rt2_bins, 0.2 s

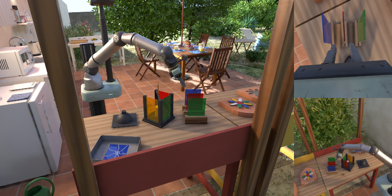R 568 538 236, 16 44 -88, 94 -35 0, 35. Camera 1560 -10 649, -87 27 -41, 31 95 -4

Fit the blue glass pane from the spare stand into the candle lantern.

0 110 157 126 128 128 128 175
